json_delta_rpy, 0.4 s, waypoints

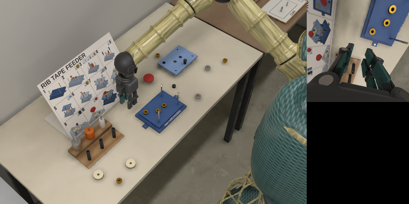R 743 70 145, 0 -1 -100, -97 23 0, 32. Base. Camera 154 985 1486, 28 -56 -78, -89 -46 0

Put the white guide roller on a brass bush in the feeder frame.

{"arm": {"position": {"x": 81.1, "y": 95.9, "z": -10.5}, "rotation": {"roll": 0.3, "pitch": -0.3, "yaw": 0.0}}, "base": {"forward": 0.1, "left": 0.0, "turn_left": 0.0}}
